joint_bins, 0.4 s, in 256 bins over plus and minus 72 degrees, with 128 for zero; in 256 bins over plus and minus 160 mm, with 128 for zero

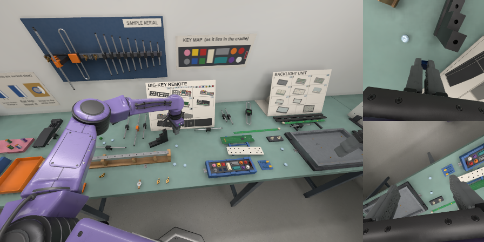R joints 148 74 46 95 -29 -128 62, 460 -450 1164, 0 0 -100, 0 100 0, 94. L joints 98 26 61 69 -50 -82 21, 606 174 922, 0 0 -100, 66 75 0, 11. Torso joints 804. Base. Head 14 46. Camera 128 20 1522, 68 17 -72, 25 -97 0

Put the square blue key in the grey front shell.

128 128 128 128 128 128 128 255 136 120 131 145 128 126 138 22 129 128 128 128 128 128
